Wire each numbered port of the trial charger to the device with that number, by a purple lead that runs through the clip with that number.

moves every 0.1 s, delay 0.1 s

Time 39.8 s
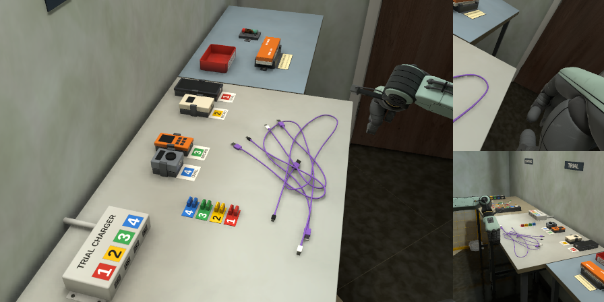C538 R598679500491599511532493595005t522539628i524573631m508552589r487548580e669622416

R469500459499469501500
R468500458499469501500
R468499458499469501500
R468499458499469501500
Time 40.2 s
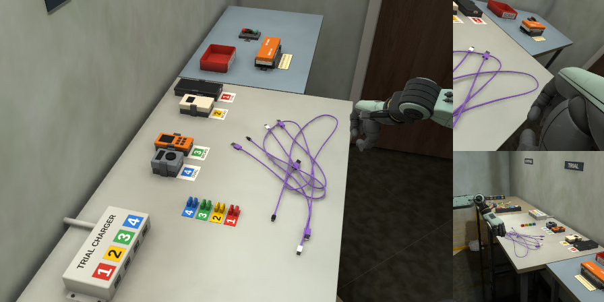C538 R584678481488599505485493599005t522539628i524573631m508552589r487548580e676623411

R468499458499469501500
R467499458499469501500
R467500459499470501500
R471508463499473501500
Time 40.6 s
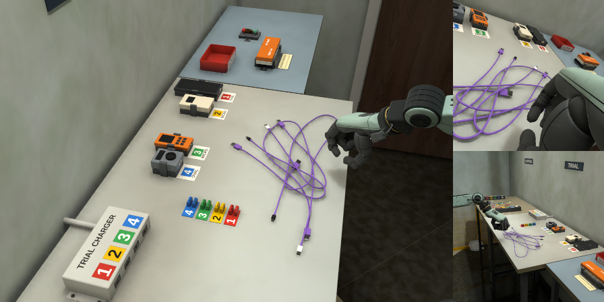C538 R569678463487599499442493581005t522539628i524573631m508552589r487548580e678623409

R476517469499477501500
R486522482499487501500
R495522495
R499514500
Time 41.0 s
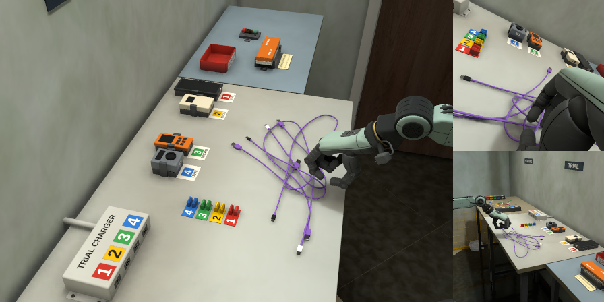C538 R559684450488599495419493558005t522539628i524573631m508552589r487548580e675623410

hold
R500500500
hold
R500502500
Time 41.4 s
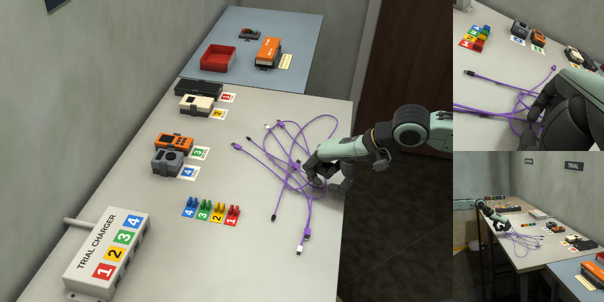C538 R559687450487599495419493558005t522539628i524573631m508552589r487548580e674623410

R500509501499499500500
R501516501
R501516500
R500511500
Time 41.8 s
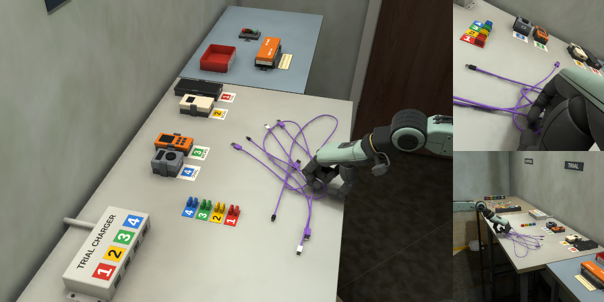C538 R559692450487599493419493558005t522539628i524573631m508552589r487548580e674623411

R500505500
hold
R500500500
hold
hold
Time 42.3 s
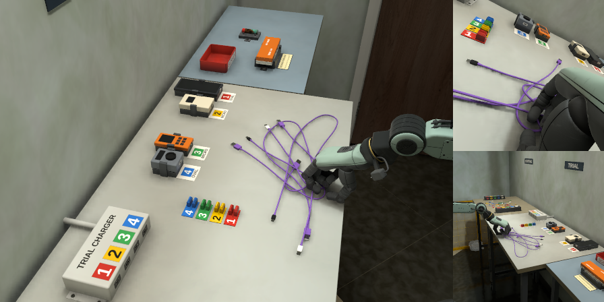C538 R559694450487599494419493558005t522539628i524573631m508552589r487548580e673623411

R500501500
hold
R500501500
hold
Rt500501501
hold
Rt500502501i500498500
Rt500504500i500495500
Rt500504500i501495500
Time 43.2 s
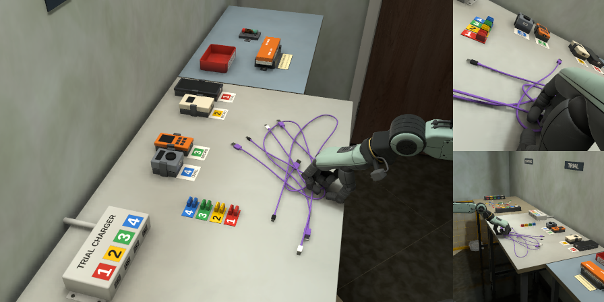C538 R559694450487599494419493558003t522541629i524572631m508552589r487548580e673623411

Rt500503500i501495500
Rt500503500i501495500
Rt500503500i500495500
Rt500503500i500495499
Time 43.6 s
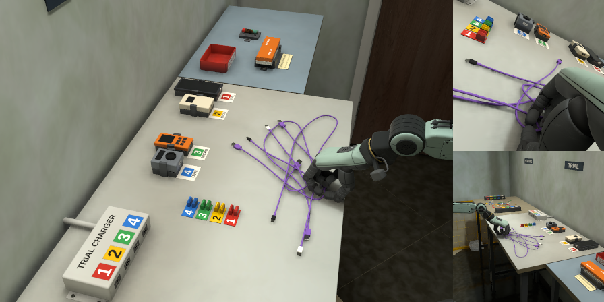C538 R559694450487599494419493558000t522545628i525566631m508552589r487548580e673623411

Rt500504500i501495499
Rt500504500i501495499
Rt500504500i500498499
R500502500t500501499i500497499
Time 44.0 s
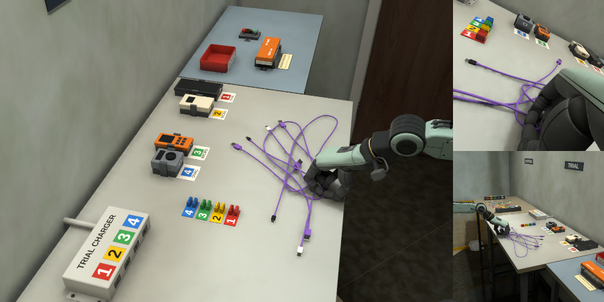C538 R559694450487599494419493558000t522547629i525564632m508552589r487548580e673623411

Rt501505497i501494496m500500498r500500498
R500502500t501508496i502491495m500499496r500500496
R500499499t501509495
R504495496i502491495m500500496r500500496
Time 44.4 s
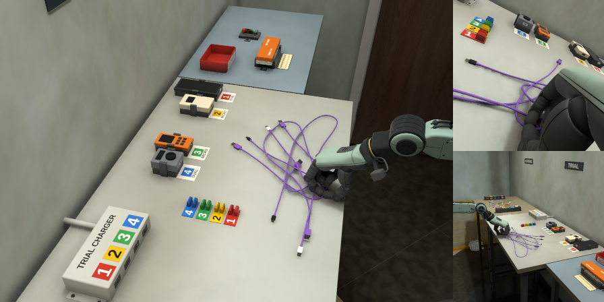C538 R559694450487599494419493558000t522548629i525564631m508552587r487548577e673623411

R508491493m500500496r500500497
R511489489500501499500t501507496i501492495m500500496r500500497
R513487487t500505498i500494497m500500496r500500497
R516486485500500500500t500504498i500495497m500500496r500501497
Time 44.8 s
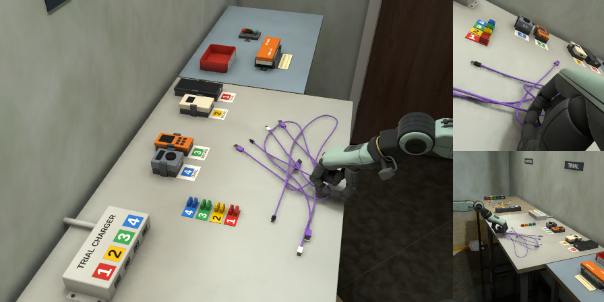C538 R563690446488599494419494558000t523547629i526564631m508552582r487549573e677623409

R516484485t501505497i501494496m500500496r500501497
R514480487t500506497i501493496m500501497r500501497
R511477490t501507496
R509473492t501508496i502492495m500502499r499501498
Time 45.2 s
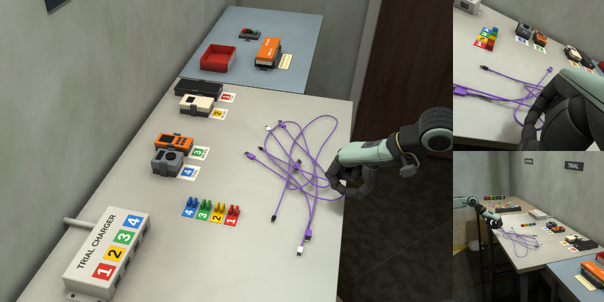C538 R570682440487599494419493558000t522547629i525563631m508553577r487550569e686623407

R507471493t501509495i502491494m500501499r499502499
R505470495
R505470495i501491495
R505470495
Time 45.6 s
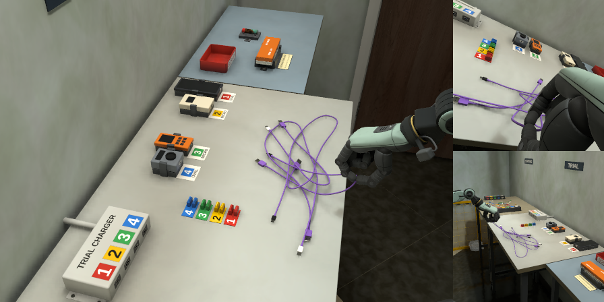C538 R573669437487599494419493558000t522547629i525563631m508554576r486552568e690623406

R505470496
R504474496
R503480497
R501489498
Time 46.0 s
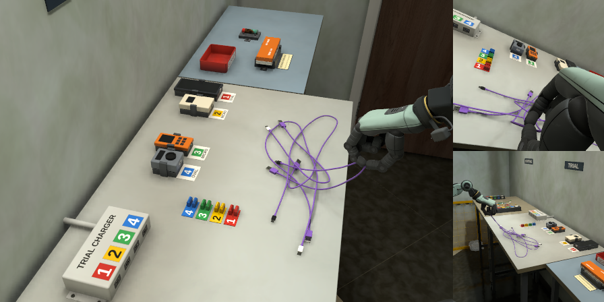C538 R575657435487599494419493558000t522547629i525563631m508554576r486552568e691623406

Rt501506497i502493496r500500499
Rt500504498i501495497
Rm500500501r500500501
Rt500504498
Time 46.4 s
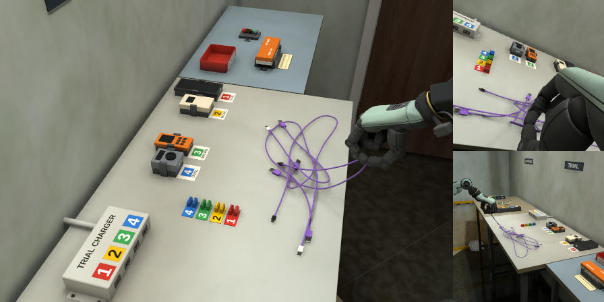C538 R575655435488599494419493558000t522547629i525564631m508554576r486552567e690623406

R501498500
R503490497m500500501r500499501
R505482494
R506477492
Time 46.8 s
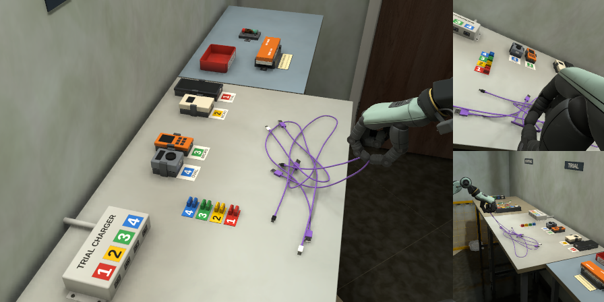C538 R576652434488599494419493558000t522547629i525564631m508554577r486551569e691623406

R507475492
R507474492
R506474493t500505498i501494497
R505474494t501506497m500500499r500501499
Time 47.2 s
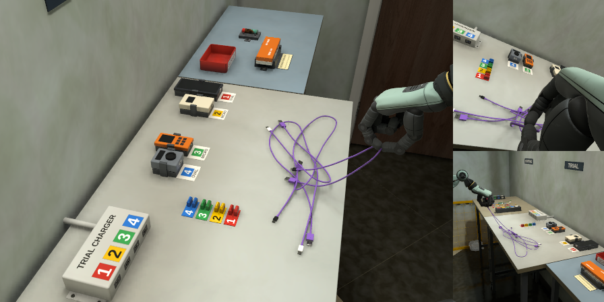C538 R579641431487599494419493558000t522547629i525564631m508554577r486551569e690623406

R505474495t501507497i502493496
R505475497t501508496i502492495
R504475499i502491495
R501474500t501509495i501491494r500500499
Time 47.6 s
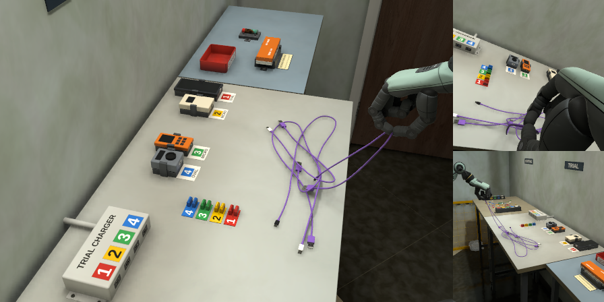C538 R581630429487599494419493558000t523547629i526563632m508554576r486552568e687623407

R499474501t500508496i500492495m500500499
R496475503t500507496
R492476506i501493496
R489478508t500505497i501494496
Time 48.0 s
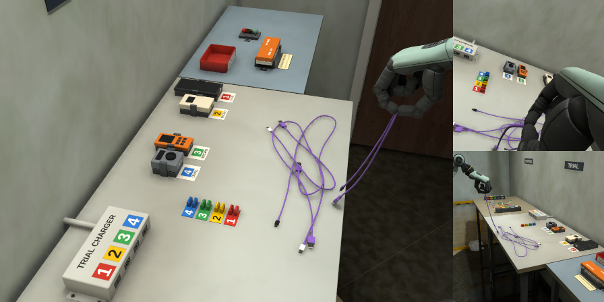C538 R580618430487599494419493558000t522547629i525563632m508554576r486552567e678623408

R487481509t500504498i501495497m500500501
R486483508r500500501
R488485507
R493491504m500500501
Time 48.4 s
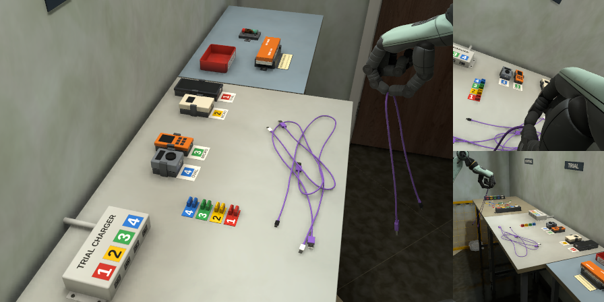C538 R575610433488599494419494558000t522547629i525563632m508554576r486552568e665622411

Rr500499501
R501500500m500500501
hold
hold
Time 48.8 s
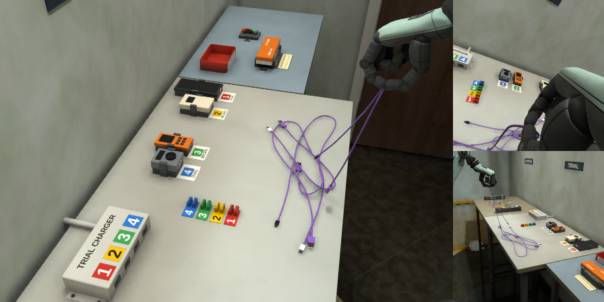C538 R574609434488599494419494558000t522547629i525563632m508554577r486551569e661621412

hold
hold
hold
hold
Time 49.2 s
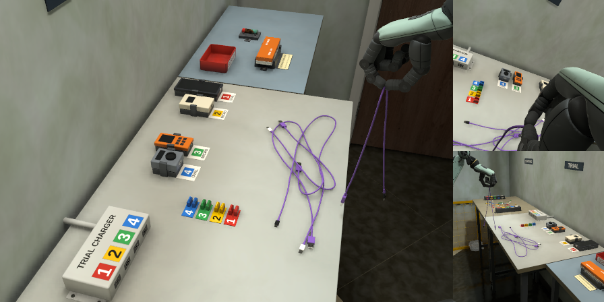C538 R574609434488599494419494558000t522547629i525563632m508554577r486551569e661621412

hold
hold
hold
hold
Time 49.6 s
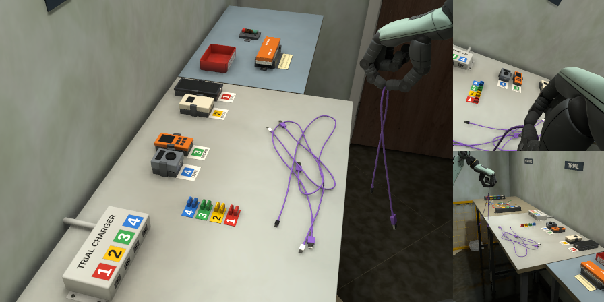C538 R574609434488599494419494558000t522547629i525563632m508554577r486551569e661621412

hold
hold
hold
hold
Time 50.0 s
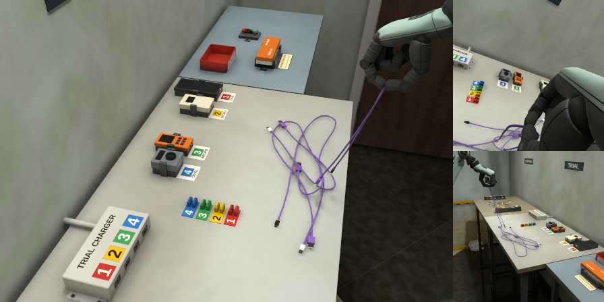C538 R574609434488599494419494558000t522547629i525563632m508554577r486551569e661621412

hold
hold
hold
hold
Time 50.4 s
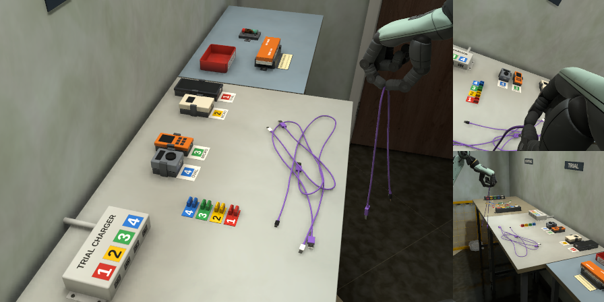C538 R574609434488599494419494558000t522547629i525563632m508554577r486551569e661621412

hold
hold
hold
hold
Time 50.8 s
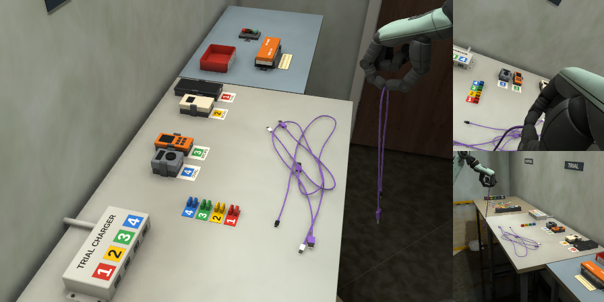C538 R574609434488599494419494558000t522547629i525563632m508554577r486551569e661621412

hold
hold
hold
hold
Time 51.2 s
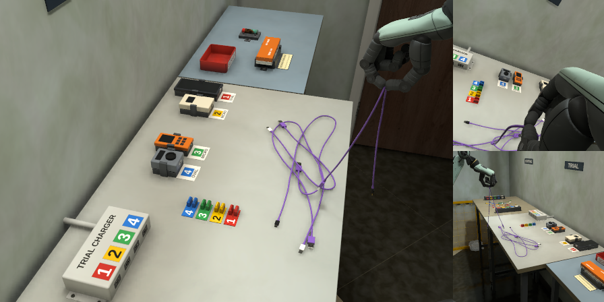C538 R574609434488599494419494558000t522547629i525563632m508554577r486551569e661621412

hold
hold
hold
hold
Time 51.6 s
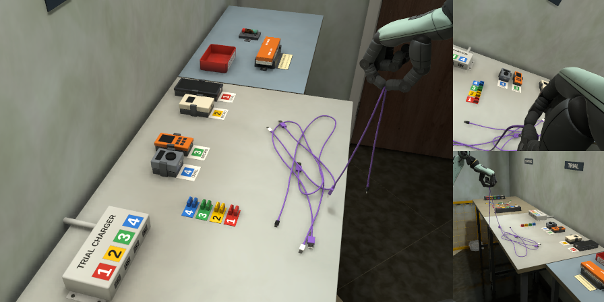C538 R574609434488599494419494558000t522547629i525563632m508554577r486551569e661621412

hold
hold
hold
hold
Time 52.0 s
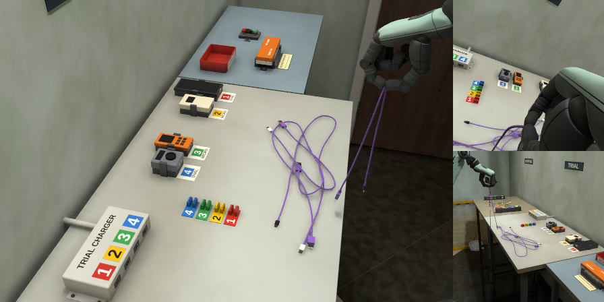C538 R574609434488599494419494558000t522547629i525563632m508554577r486551569e661621412

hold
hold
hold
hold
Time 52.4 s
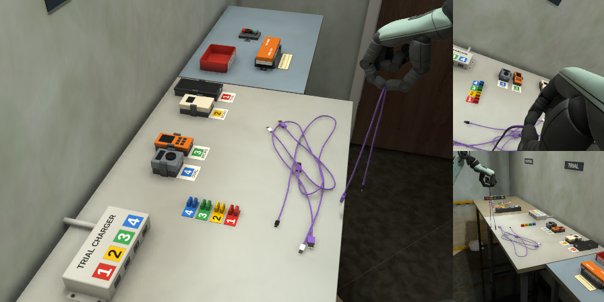C538 R574609434488599494419494558000t522547629i525563632m508554577r486551569e661621412

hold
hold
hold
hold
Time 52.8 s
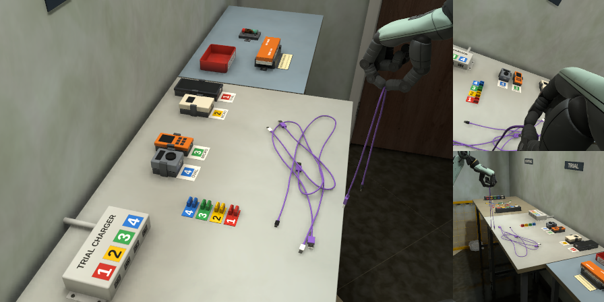C538 R574609434488599494419494558000t522547629i525563632m508554577r486551569e661621412

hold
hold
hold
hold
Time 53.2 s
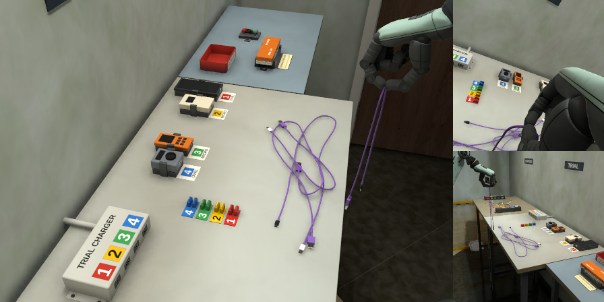C538 R574609434488599494419494558000t522547629i525563632m508554577r486551569e661621412

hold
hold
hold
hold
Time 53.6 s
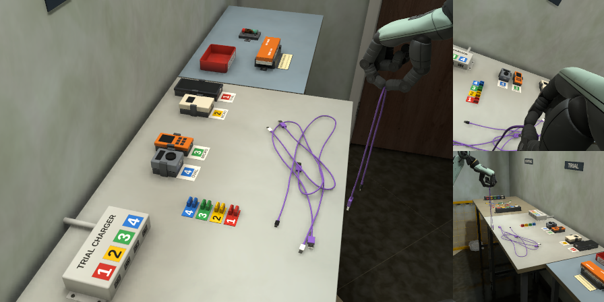C538 R574609434488599494419494558000t522547629i525563632m508554577r486551569e661621412

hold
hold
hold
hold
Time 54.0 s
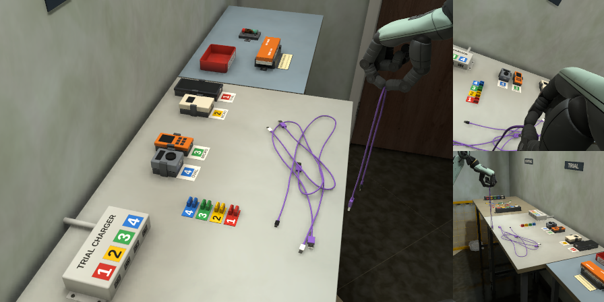C538 R574609434488599494419494558000t522547629i525563632m508554577r486551569e661621412

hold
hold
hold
R497500502
R494500505
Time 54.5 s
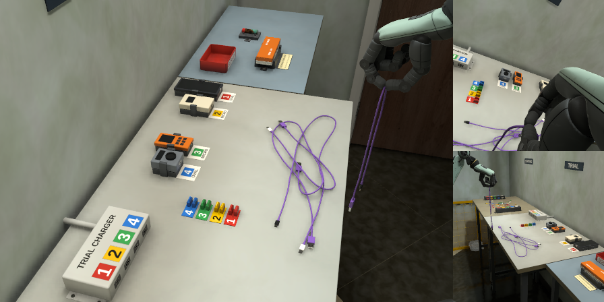C538 R573609434488599494419494558000t522547629i525563632m508554577r486551569e661621412

R490500510
R485499516
R479499522
R474500526
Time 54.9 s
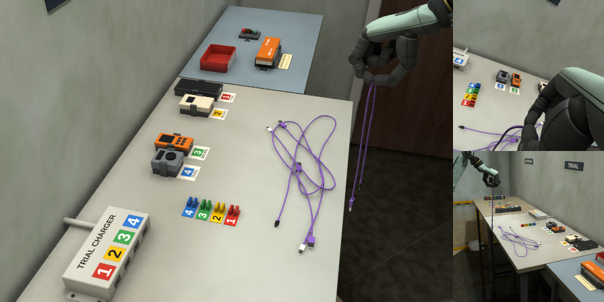C538 R568609440488599494419494558000t522547629i525563632m508554577r486551569e657620414

R468500531
R463499536501500501500t501506497i501494496
R457499542m500500499r500501499
R453499546t501507496i502492495
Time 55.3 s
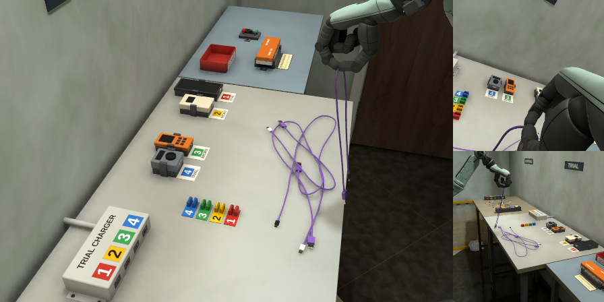C538 R553609454488599494419494558000t522547629i525563632m508554577r486551569e646615421

R452499547t501508496
R453499547t501509495i502491494
R455499545
R457499543
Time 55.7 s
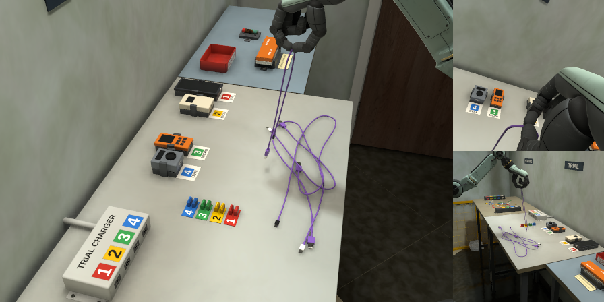C538 R532609475489599493419495558000t523547629i526563631m508554576r486552568e631605433

R459499540m500501499
R461499538r500500499
R465499534
R469499530
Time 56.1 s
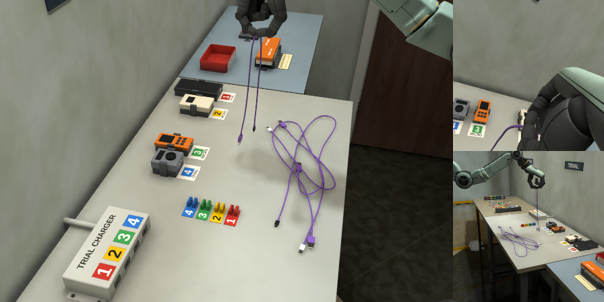C538 R515608493489599493419495558000t523547629i526563631m508555576r486552567e618592444

R474499525
R480499520
R485499514
R490500509
